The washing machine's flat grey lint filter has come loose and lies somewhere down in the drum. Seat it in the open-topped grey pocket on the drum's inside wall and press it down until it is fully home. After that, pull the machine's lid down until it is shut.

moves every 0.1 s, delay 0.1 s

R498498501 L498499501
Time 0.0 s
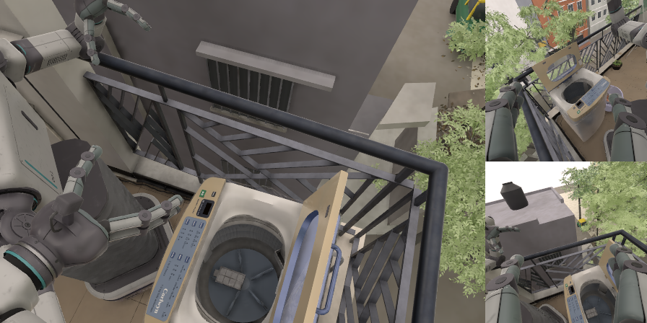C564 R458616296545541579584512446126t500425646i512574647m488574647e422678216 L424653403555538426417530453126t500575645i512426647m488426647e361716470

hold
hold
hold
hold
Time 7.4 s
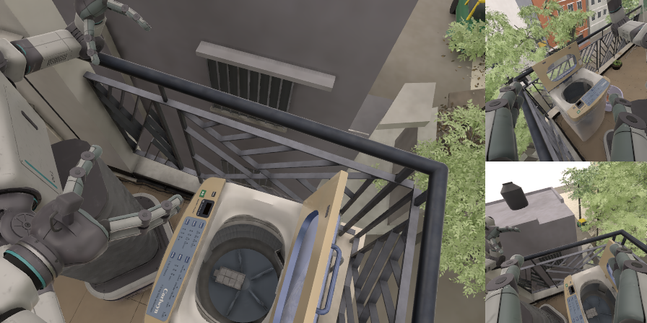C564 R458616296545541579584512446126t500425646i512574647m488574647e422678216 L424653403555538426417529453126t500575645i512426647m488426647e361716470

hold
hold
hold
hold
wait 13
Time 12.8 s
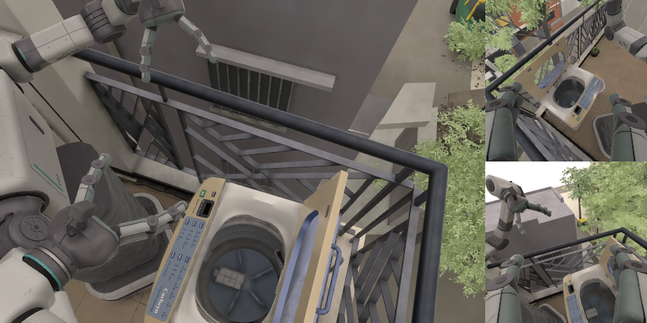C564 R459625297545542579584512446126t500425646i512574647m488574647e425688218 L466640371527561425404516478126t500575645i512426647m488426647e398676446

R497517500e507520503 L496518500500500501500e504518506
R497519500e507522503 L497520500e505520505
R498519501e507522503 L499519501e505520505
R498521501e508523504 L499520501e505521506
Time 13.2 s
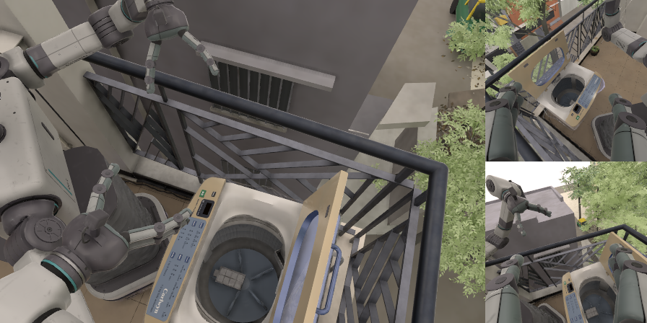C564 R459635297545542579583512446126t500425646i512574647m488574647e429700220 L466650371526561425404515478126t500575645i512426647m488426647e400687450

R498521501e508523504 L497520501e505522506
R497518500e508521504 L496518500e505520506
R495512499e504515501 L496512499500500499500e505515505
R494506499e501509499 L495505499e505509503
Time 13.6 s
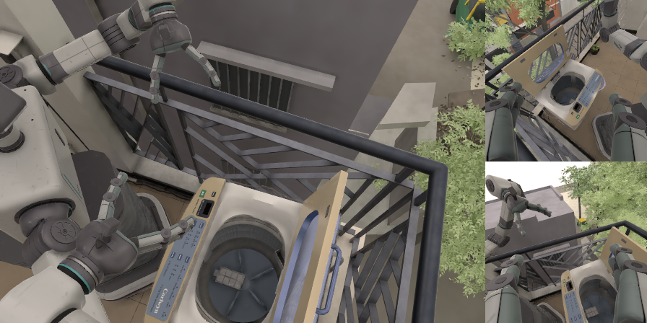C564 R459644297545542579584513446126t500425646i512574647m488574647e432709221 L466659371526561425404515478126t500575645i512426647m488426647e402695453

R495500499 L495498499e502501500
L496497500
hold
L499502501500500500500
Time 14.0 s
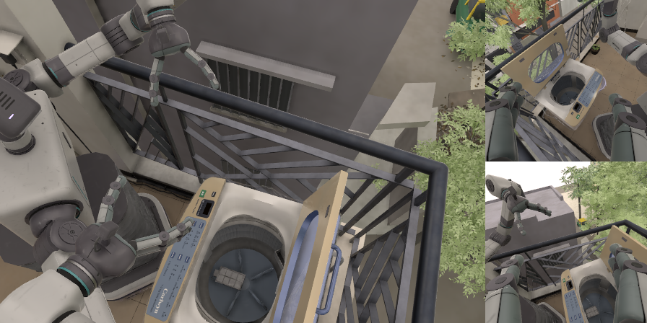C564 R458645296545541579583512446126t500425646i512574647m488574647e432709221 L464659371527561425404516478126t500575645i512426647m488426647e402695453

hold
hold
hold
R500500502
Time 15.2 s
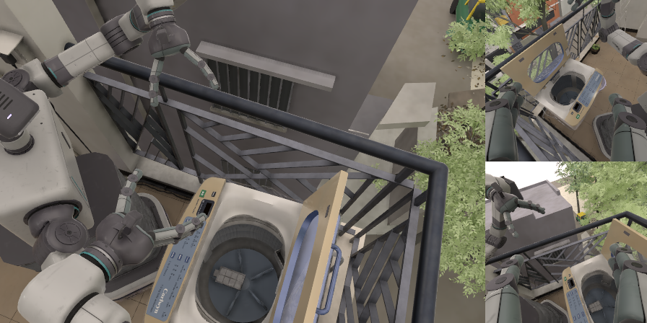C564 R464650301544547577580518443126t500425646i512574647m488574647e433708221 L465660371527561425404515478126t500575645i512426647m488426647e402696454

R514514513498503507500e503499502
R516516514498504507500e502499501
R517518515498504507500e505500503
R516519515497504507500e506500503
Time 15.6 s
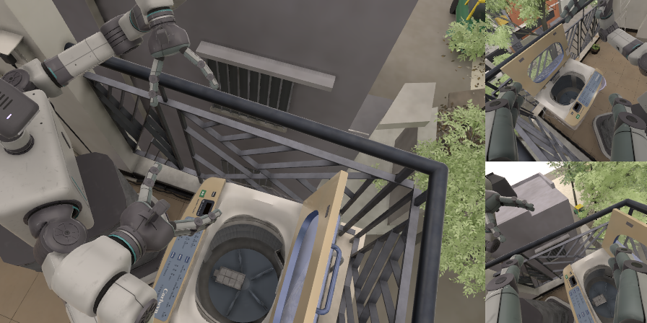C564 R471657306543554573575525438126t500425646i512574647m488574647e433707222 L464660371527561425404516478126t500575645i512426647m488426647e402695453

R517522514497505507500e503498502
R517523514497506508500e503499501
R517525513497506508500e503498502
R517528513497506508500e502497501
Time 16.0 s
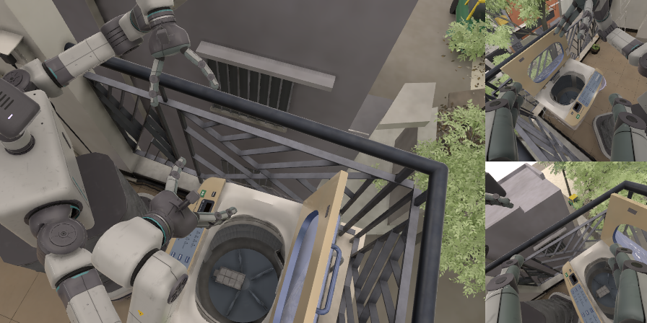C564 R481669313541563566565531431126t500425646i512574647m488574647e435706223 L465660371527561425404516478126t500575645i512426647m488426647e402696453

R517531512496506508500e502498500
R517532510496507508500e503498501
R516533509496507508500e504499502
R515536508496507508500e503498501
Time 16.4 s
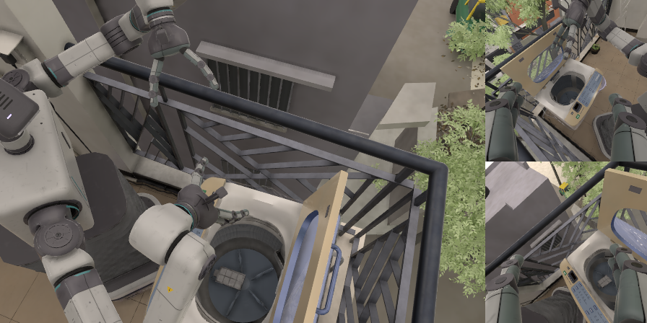C564 R489683318538572558554534423126t500425646i512574647m488574647e436705223 L465660371527561425404515478126t500575645i512426647m488426647e402696454

R513538506495508508500e502498500
R512538504495508508500e503499500
R511539503495508508500e503499500
R510540501495508507500e502500500
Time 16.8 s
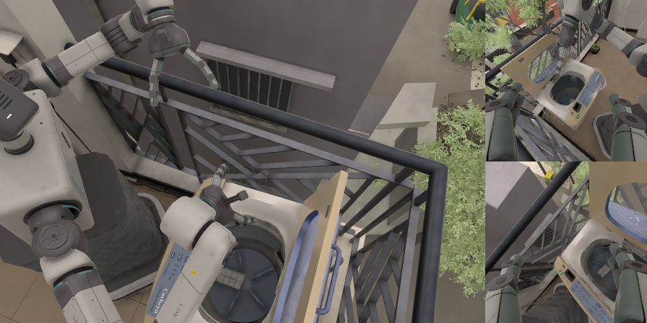C564 R496701320534580549540534415126t500425646i512574647m488574647e436704223 L464660371527561425404516478126t500575645i512426647m488426647e402696454

R509541500495508507500e502500500
R507541498495508507500e502501501
R505540496495508506500e501500500
R503540495495507506500
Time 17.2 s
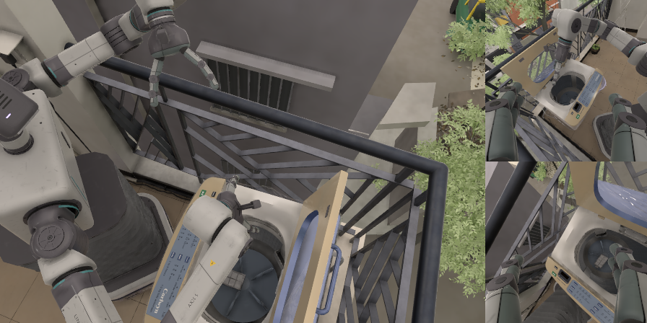C564 R500720319531587538525531408126t500425646i512574647m488574647e435704223 L465660371527561425404516478126t500575645i512426647m488426647e402695454

R502539493495507506500
R501538492496507506500e502504500
R500537492496507505500e500498500 Le502501499
R499535491495507505500e501498500
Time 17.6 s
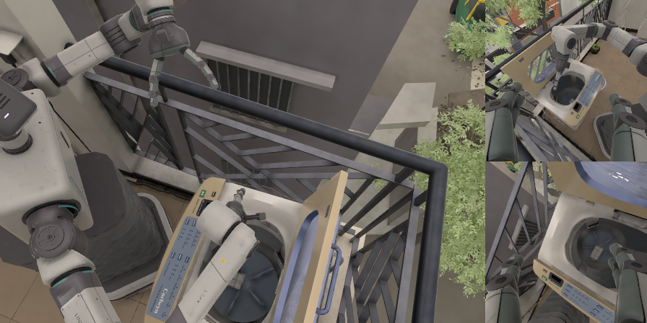C564 R501738316526592529513527404126t500425646i512574647m488574647e435705223 L465660371527561425404516478126t500575645i512426647m488426647e402696454

R497534490495507505500e500498500 Le502500499
R495534490496506505500
R495530490496505504500
R494528491496505504500
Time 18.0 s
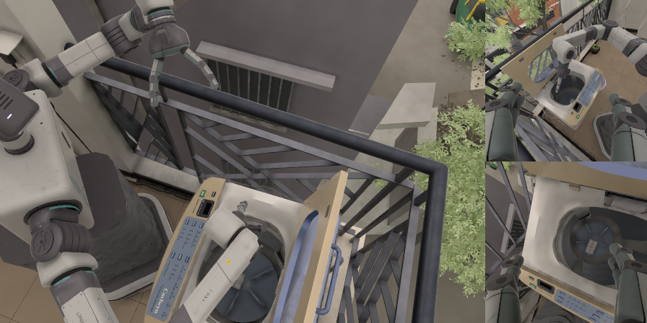C564 R500753311521595521501521402126t500425646i512574647m488574647e434706222 L465660371527561425404515478126t500575645i512426647m488426647e402696454

R493526491497505504500e502499501
R493523492497504503500e502499501
R494519493497503502500e502499501
R494518493498503503500e503501501
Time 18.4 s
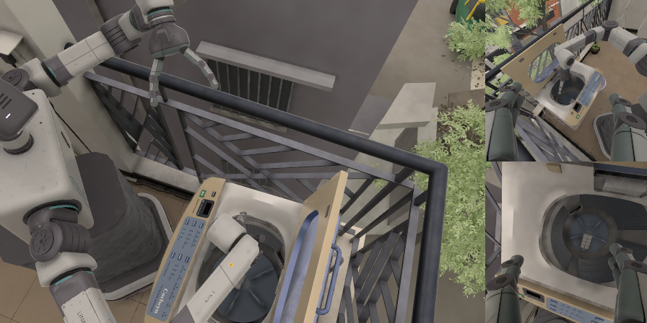C564 R498764308518597516494517402126t500425646i512574647m488574647e433706222 L464660371527561425404516478126t500575645i512426647m488426647e402695454

R495514494498503502500e502500501
R495511495498502501500e502500501
R495509496499502501500e502500501
R496506497499502501500e503500501
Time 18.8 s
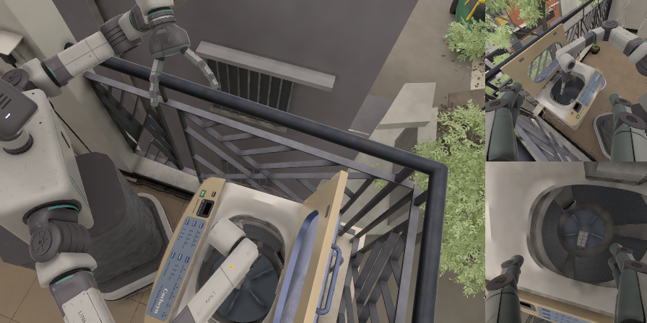C564 R497771305515598512490513401126t500425646i512574647m488574647e433706221 L465660371527561425404515478126t500575645i512426647m488426647e402695454

R497503498e504500502
R498501499e503499502
R498499500
hold
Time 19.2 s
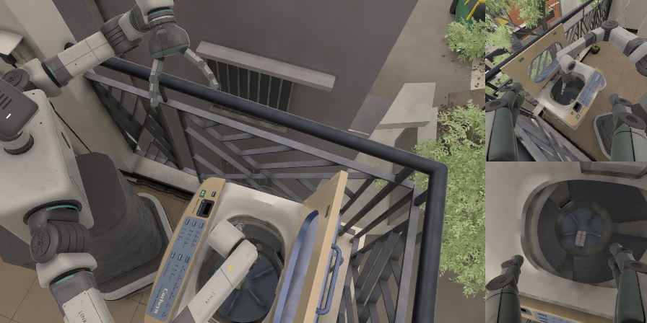C564 R496774304514598510488512401126t500425646i512574647m488574647e433706221 L465660371527561425404515478126t500575645i512426647m488426647e402695454

hold
hold
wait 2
R498497501
hold
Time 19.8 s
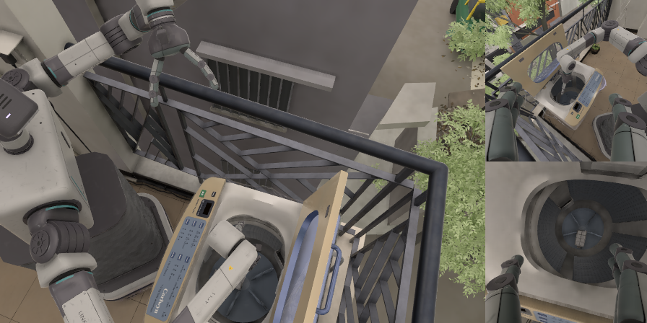C564 R496774304514598511488512401126t500425646i512574647m488574647e433706221 L465660371527561425404515478126t500575645i512426647m488426647e402695454

R498497500
hold
hold
hold
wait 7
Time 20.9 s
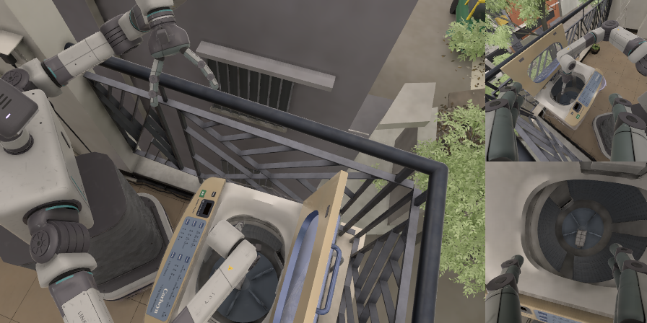C564 R495773304514598511488512401126t500425646i512574647m488574647e432706221 L465660371527561425404516478126t500575645i512426647m488426647e402695454

hold
hold
hold
hold
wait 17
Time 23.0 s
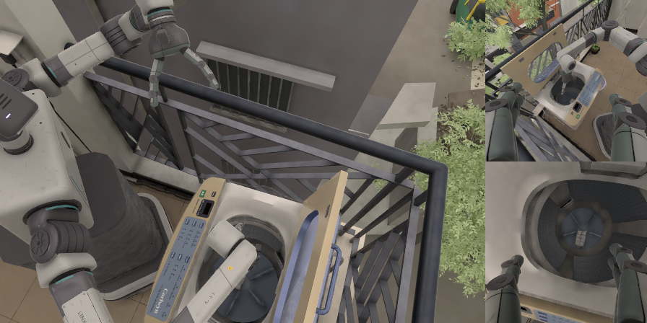C564 R495773304514598511488512401126t500425646i512574647m488574647e432706221 L465660371527561425404516478126t500575645i512426647m488426647e402695454

hold
R500510502498501502500t500504500i500496500m500496500
R501522504496502504500t500509500i500491500m500491500
R502534505495503505500t500512500i500489500m500489500 L499499501
R503543505494504505500t500510500i500489500m500489500
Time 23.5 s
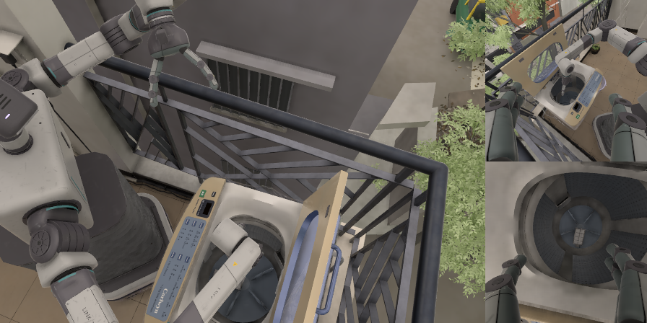C564 R496783305509599505485507401114t500434646i512565647m488565647e439705226 L465660371527561425404516478126t500575645i512426647m488426647e402695454

R502547504495504504500t500508500i500496500m500496500
R501547503496505503500i500496500m500496500
R500546501497506502500t500497500i500498500m500498500
R499547500498506501500t500507502i500489501m500489501
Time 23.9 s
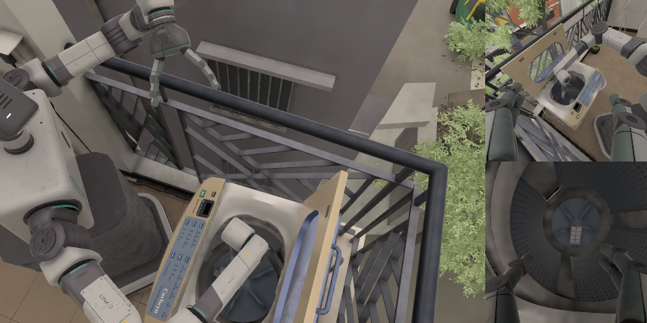C564 R497802306504600499478499402100t500441646i512559647m488559647e447705233 L465660371527561425404515478126t500575645i512426647m488426647e402695454

R498548499499506500500t500501500i500498500m500498500e513517515
R497546498499505499500t500507500i500496500m500496500e512520516
R495547497498505499500t500516499i500489500m500489500
R494545497499504498500t500498499i500503499m500503499
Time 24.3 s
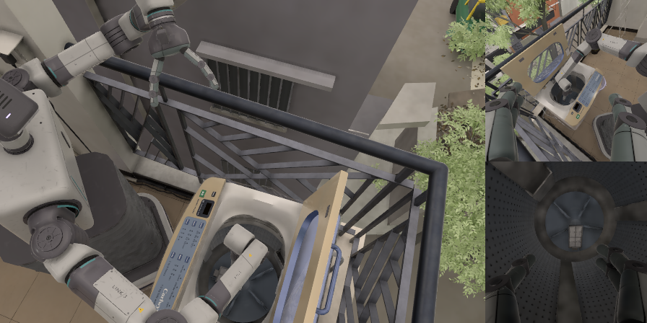C564 R496826305503600495469496405085t500449647i512551647m488551647e454713242 L465660371527561425404516478126t500575645i512426647m488426647e402695454

R492545495499504497500
R491545494499504497500
R490545494498503497500
R488546494498502497500
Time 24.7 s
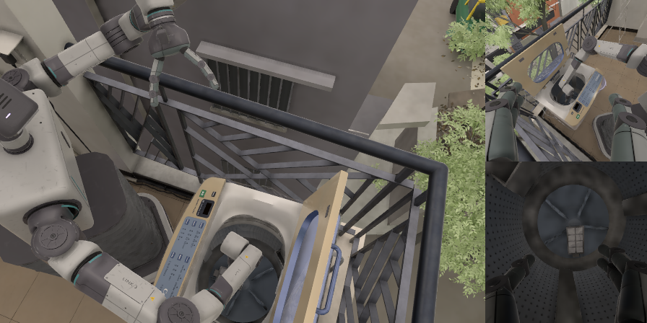C564 R494845303505600493464496407096t500443646i512556647m488556647e457719247 L465660371527561425404516478126t500575645i512426647m488426647e402695454

R486543494499501496500e502526513
R482543494499500496500e500527513
R479542494499499496500e500524515
R476540495500498496500e500523516
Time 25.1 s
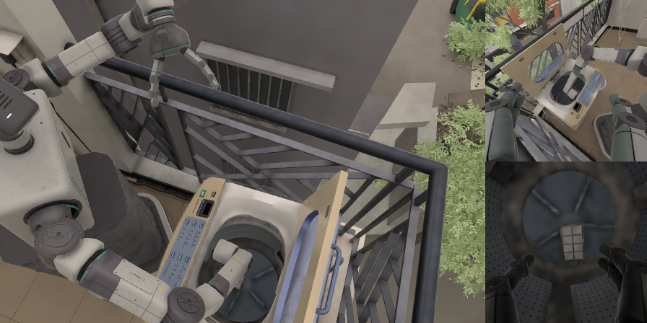C564 R486868300511599491463495407097t500442646i512557646m488557646e458733255 L465660371527561425404516478126t500575645i512426647m488426647e402695454

R475533496500498497500
R476526497500498498500
R481517499
R486511499501499499500
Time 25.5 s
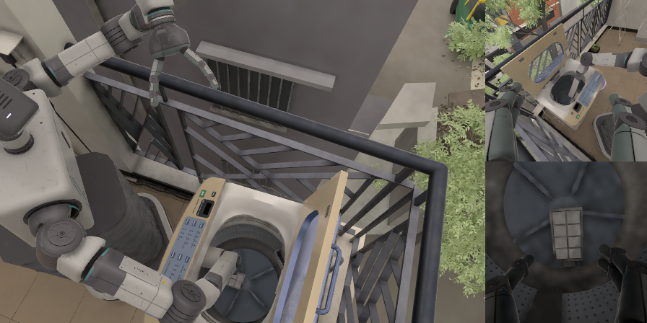C564 R477880298514599491466496406097t500442646i512557646m488557646e458739259 L465660371527561425404516478126t500575645i512426647m488426647e402695454

R492505501
hold
hold
R499498500
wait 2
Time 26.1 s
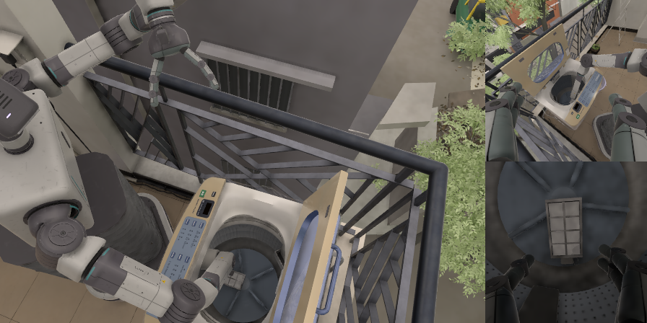C564 R474882298514599492466498406097t500442646i512557646m488557646e457741259 L465660371527561425404516478126t500575645i512426647m488426647e402695454

hold
hold
hold
hold
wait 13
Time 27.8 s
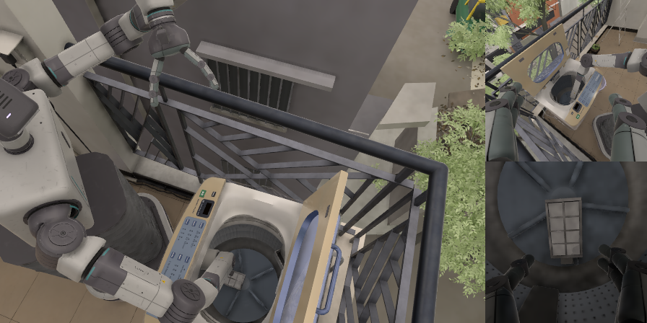C564 R474882298514599492466498406097t500442646i512557646m488557646e457741259 L465660371527561425404516478126t500575645i512426647m488426647e402695454

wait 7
R500511500497500499500t500505500i500495500m500495500
R500524500495500499500t500509500i500494501m500494501
R499526500t500503500i500498500m500498500
R500521500t500503500i500496500m500496500
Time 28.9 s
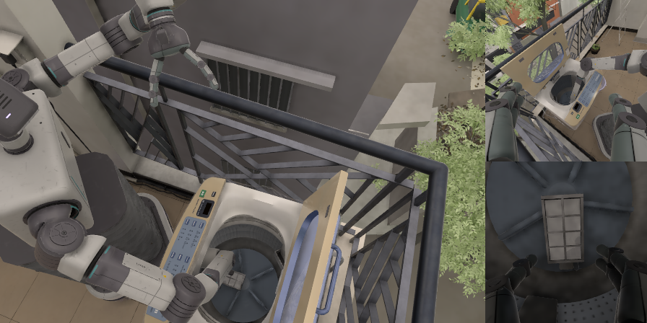C564 R475889298515598488466494406087t500448646i512552647m488552647e457746264 L465660371527561425404516478126t500575645i512426647m488426647e402695454

R499516499t500511500i500489500m500489500
R500510499t500498500i500499500m500499500
R499504499t500496500i500503500m500503500
Ri500506500m500506500
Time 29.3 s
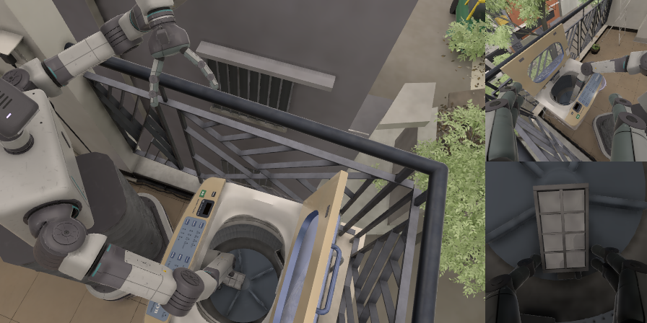C564 R475896297515598488466494406079t500451646i512548647m488548647e454752269 L465660371527561425404516478126t500575645i512426647m488426647e402695454

hold
hold
hold
Rt500507500i500496500m500496500
hold
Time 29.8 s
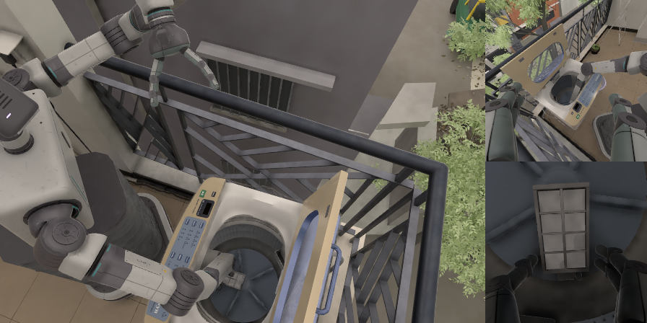C564 R475897297515598488466494406085t500449646i512551647m488551647e454753269 L465660371527561425404516478126t500575645i512426647m488426647e402695454

Rt500505500i500496500m500496500
Rt500501500i500495500m500495500
hold
Rt500501500i500495500m500495500
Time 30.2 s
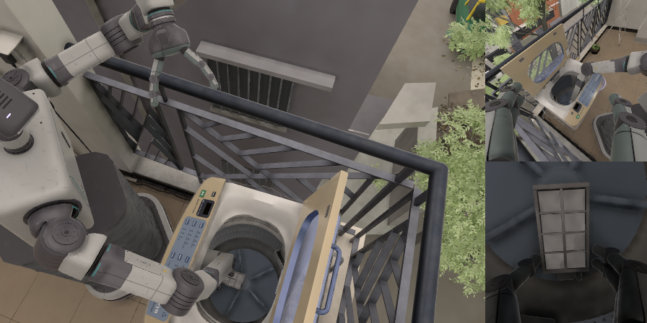C564 R475897297515598488466494406076t500453646i512546647m488546647e454753269 L465660371527561425404516478126t500575645i512426647m488426647e402695454

Ri500495500m500495500
Rt500502500i500495500m500495500
Rt500503500i500495500m500495500
Ri500495500m500495500
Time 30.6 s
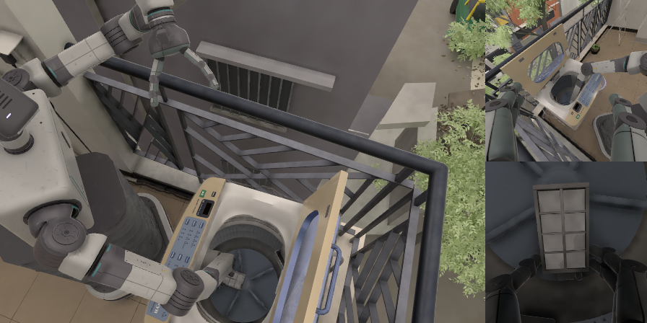C564 R475897297515598488466494406068t500455646i512540647m488540647e454752269 L465660371527561425404516478126t500575645i512426647m488426647e402695454

Rt500499500i500500499m500495500
Rt500509499i500494499m500494499
Rt500522497i500485498m500486498
Rt500533492i500477495m500478495
R499496500i500477495m500477495
R499491500t500533491i500474494m500474494
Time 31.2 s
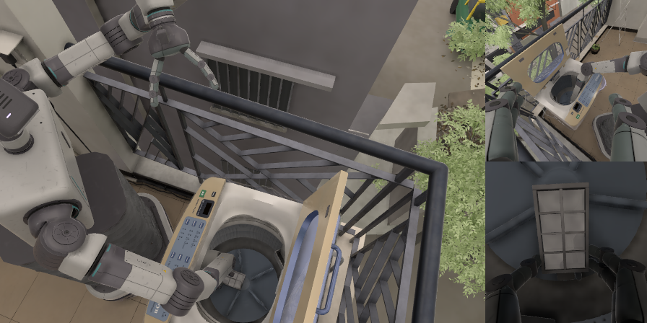C564 R475897297515598488466494406064t500457645i512538646m488538647e454753269 L465660371527561425404516478126t500575645i512426647m488426647e402695454

R500484500t500532492e505489496
R501477500501501500500e506483491
R502472501502505500500
R504471502505511501500
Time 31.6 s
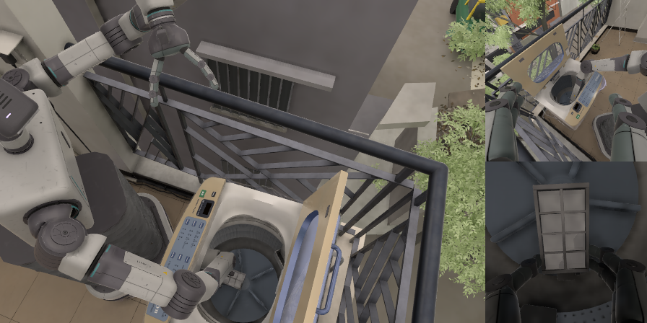C564 R475889298515598489465495407063t500458645i512538646m488538647e456745264 L465660371527561425404516478126t500575645i512426647m488426647e402695454

R507471503508515502500
R508474503508516502500
R508477504508515502500
R508479504509515502500
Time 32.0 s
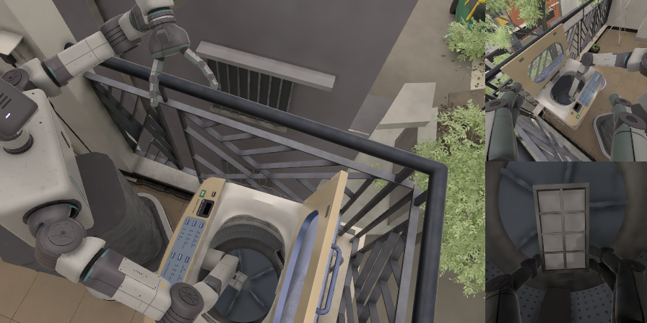C564 R479878299511599497445503416063t500458645i512538646m488538647e455738254 L465660371527561425404516478126t500575645i512426647m488426647e402695454

R509479504509516502500
R509480503509516502500
R509481503508515502500
R509482503508515502500
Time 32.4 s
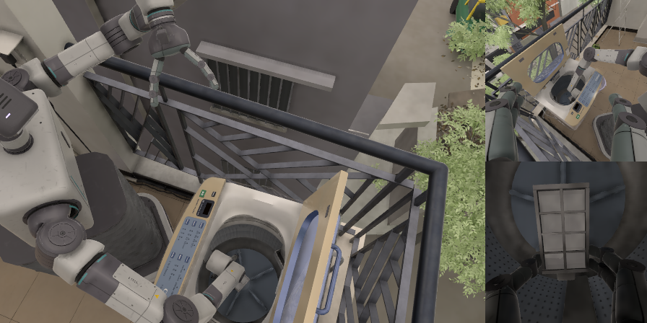C564 R482871301508599507429511431063t500458645i512538646m488538647e453735248 L465660371527561425404516478126t500575645i512426647m488426647e402695454

R509482505509516502500
R509483504509516501500
R509483503509516501500
R509483504509515502500
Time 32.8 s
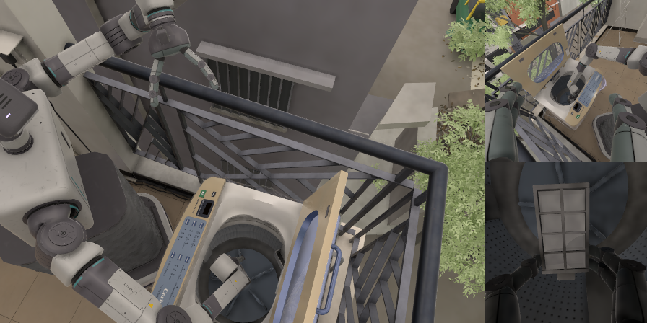C564 R487863303509598519412517455063t500458645i512538646m488538647e449732241 L465660371527561425404516478126t500575645i512426647m488426647e402695454

R510484504508515502500
R511485505508516501500
R510485505509516501500
R511485504509516501500
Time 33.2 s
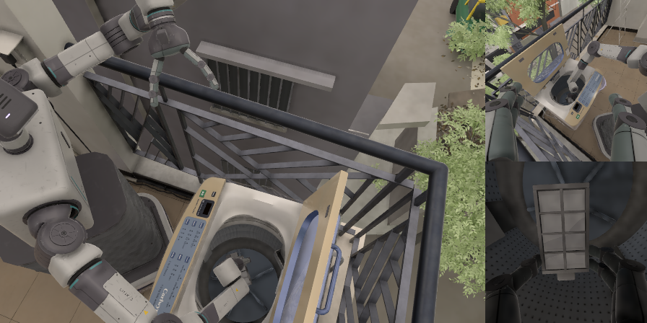C564 R492856305512595529404518480063t500458645i512538646m488538647e446731237 L465660371527561425404516478126t500575645i512426647m488426647e402695454

R510487504508515501500
R511487505508516501500
R511487504508515500500
R511487504508515500500
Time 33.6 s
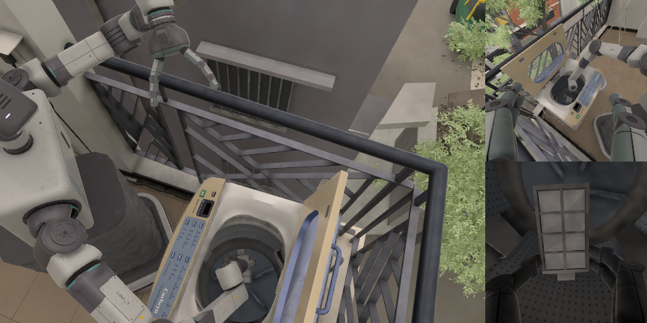C564 R497852306517592536402518503063t500458645i512538646m488538647e445730235 L465660371527561425404516478126t500575645i512426647m488426647e402695454

R511488505509516500500
R513488505509516500500
R512489504508516500500
R511490504507515500500
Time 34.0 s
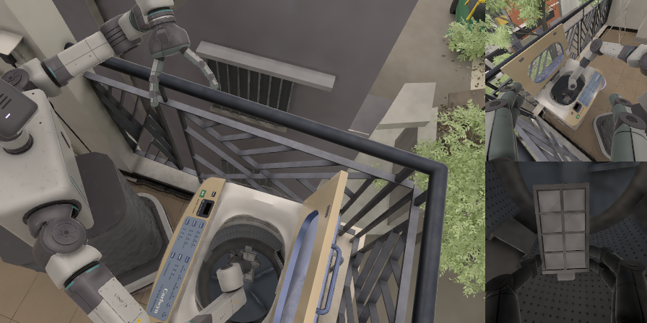C564 R504847308527586543406514531063t500458645i512538646m488538647e443730233 L465660371527561425404516478126t500575645i512426647m488426647e402695454

R509491503506512500500
R505494502504507500500
R501496501502504500500
hold
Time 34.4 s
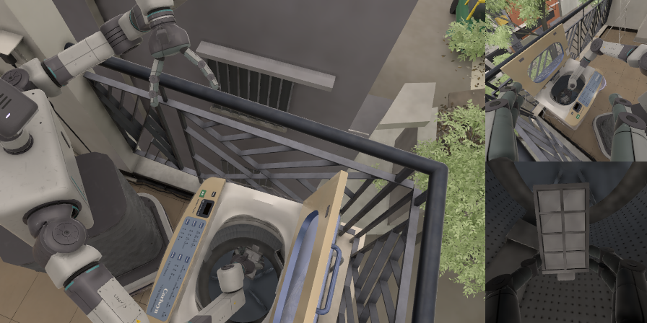C564 R508844309534583545412511546063t500458645i512538646m488538647e442730233 L465660371527561425404516478126t500575645i512426647m488426647e402695454

hold
R499498501
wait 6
R502497501501503500500
R506495501503508500500
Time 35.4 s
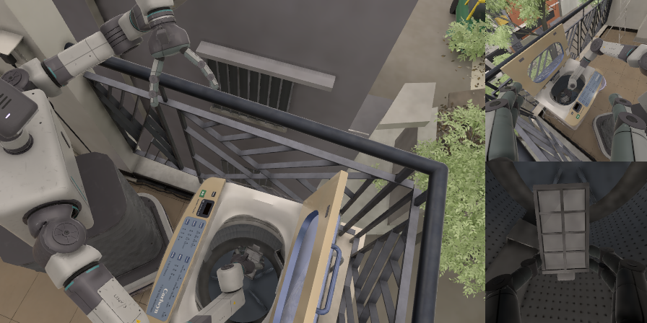C564 R508844310534583545412511547063t500458645i512538646m488538647e443730233 L465660371527561425404516478126t500575645i512426647m488426647e402695454

R510494501504512501500
R512493500505514502500
R514491500506515503500
R514490499506515503500
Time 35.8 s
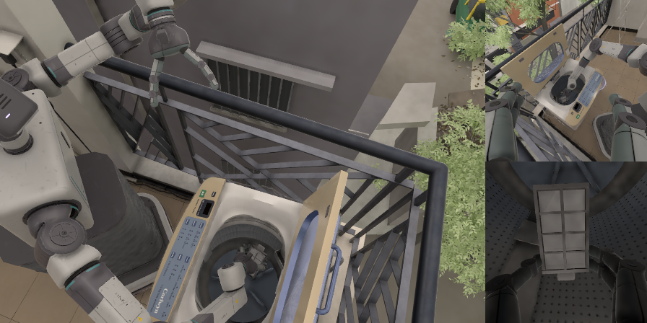C564 R512842310540580544421506561063t500458645i512538646m488538647e445728234 L465660371527561425404516478126t500575645i512426647m488426647e402695454

R515488500506515504500
R516487499506515504500
R517486497506515504500
R518485496506515503500
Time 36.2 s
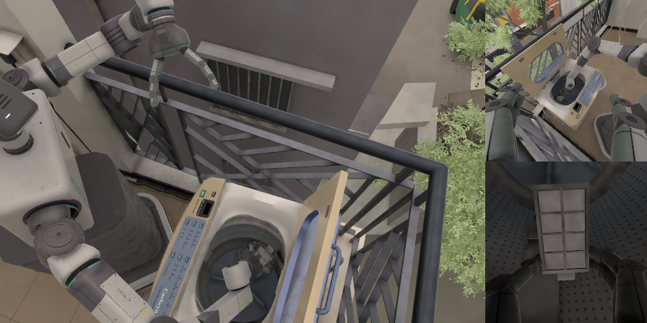C564 R521838309546579541439494579063t500458645i512538646m488538647e449722238 L465660371527561425404516478126t500575645i512426647m488426647e402695454

R516485496506514498500e505493504
R513487496507512493500e499502499
R509492495506510490500e494511496
R506495497505508487500e494516497
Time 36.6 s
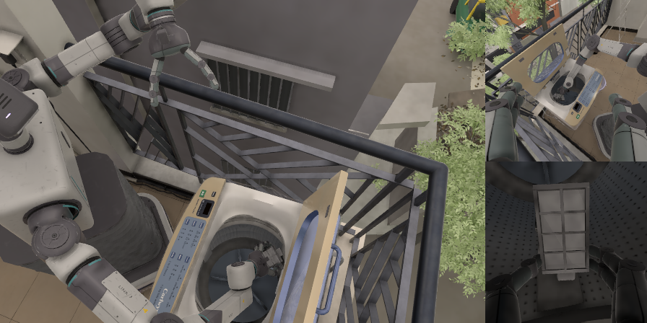C564 R528832307558572539456487589063t500458645i512538646m488538647e449722237 L465660371527561425404516478126t500575645i512426647m488426647e402695454

R503497497503506484500e496515500
R502498498502505483500
R501497499502503483500
R501498499502502483500
